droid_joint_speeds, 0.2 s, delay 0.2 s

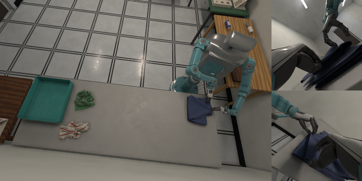R joints 87 1 -114 107 28 -72 112, 387 111 878, 3 16 -99, 95 30 8, 49, tips 15 15 124, 22 79 125, 4 79 125. L joints 25 37 -27 64 142 -67 -109, 487 204 861, 28 -76 -59, -21 55 -81, 0, tips 15 -39 123, 20 -54 124, 4 -54 124. Torso joints 324. Base. Camera 1213 -471 2195, -37 -12 -92, -44 89 6

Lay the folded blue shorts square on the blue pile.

[-0.06, -0.01, -0.04, -0.05, -0.06, 0.03, 0.01, 0.49, 0.000, 0.000, 0.000, 0.000, 0.000, 0.000, 0.000, 0.000, 0.000, 0.00, 0.00, 0.00, 0.00, 0.00, 0.00, 0.00, 1.00, 0.000, 0.000, 0.000, 0.000, 0.000, 0.000, 0.000, 0.000, 0.000, 0.000, 0.000, 0.000, 0.00]
